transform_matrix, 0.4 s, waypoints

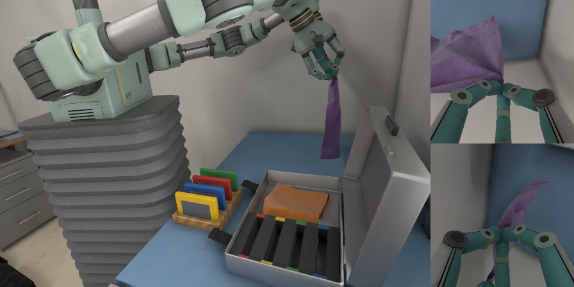R 662 49 1108, 50 9 -86, -74 56 -37, 0, tips 0 -9 143, 7 4 143, -6 4 143. L 727 244 1109, 39 -13 -91, -4 99 -16, 0, tips 0 7 146, 9 -5 147, -6 -2 147. Base. Camera 440 -687 1204, -15 92 -35, 99 12 -11
right matrix: -0.449 -0.744 0.495 0.662 -0.824 0.559 0.092 0.049 -0.345 -0.367 -0.864 1.108; gripper: 0.000; thumb: 0.000 -0.009 0.143; index: 0.007 0.004 0.143; middle: -0.006 0.004 0.143
left matrix: -0.918 -0.037 0.395 0.727 -0.095 0.987 -0.129 0.244 -0.385 -0.155 -0.910 1.109; gripper: 0.000; thumb: 0.000 0.007 0.146; index: 0.009 -0.005 0.147; middle: -0.006 -0.002 0.147
base: 0.000 0.000 0.000

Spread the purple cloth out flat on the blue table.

right matrix: -0.449 -0.744 0.495 0.645 -0.824 0.559 0.092 0.042 -0.345 -0.367 -0.864 1.086; gripper: 0.014; thumb: 0.000 0.009 0.132; index: -0.016 -0.010 0.125; middle: 0.014 -0.008 0.125
left matrix: -0.943 -0.047 0.330 0.712 -0.088 0.990 -0.110 0.246 -0.321 -0.132 -0.938 1.086; thumb: 0.000 -0.002 0.140; index: -0.005 0.002 0.138; middle: 0.009 0.005 0.137
base: 0.000 0.000 -0.001
